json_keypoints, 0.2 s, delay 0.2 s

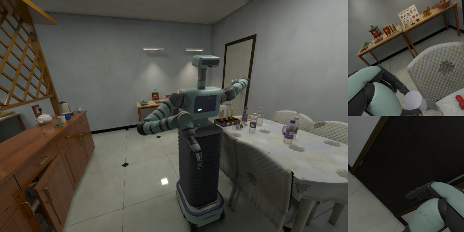R 466 -275 279, -1 0 -100, 100 0 -1, 81, tips 13 -10 103, 18 89 104, 3 90 105. L -438 659 377, -7 28 -96, 97 24 0, 15, tips 13 -20 104, 13 -57 105, 6 -37 52. Base. Camera 932 -512 675, -91 27 -31, 30 95 -4
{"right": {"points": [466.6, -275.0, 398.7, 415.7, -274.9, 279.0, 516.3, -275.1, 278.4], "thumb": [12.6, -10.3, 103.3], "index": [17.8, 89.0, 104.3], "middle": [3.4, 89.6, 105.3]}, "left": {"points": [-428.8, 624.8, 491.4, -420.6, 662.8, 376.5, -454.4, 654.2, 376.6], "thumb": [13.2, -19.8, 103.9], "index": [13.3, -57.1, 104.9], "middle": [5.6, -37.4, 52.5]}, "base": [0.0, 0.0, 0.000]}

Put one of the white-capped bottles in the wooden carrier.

{"right": {"points": [467.1, -274.9, 398.5, 416.1, -274.9, 278.8, 516.7, -275.0, 278.3]}, "left": {"points": [-427.7, 625.4, 430.2, -426.6, 661.5, 315.3, -446.5, 656.5, 315.4], "thumb": [14.0, -30.9, 101.1], "index": [13.8, -46.1, 101.9], "middle": [5.5, -37.4, 52.4]}, "base": [-0.1, -0.1, 0.000]}
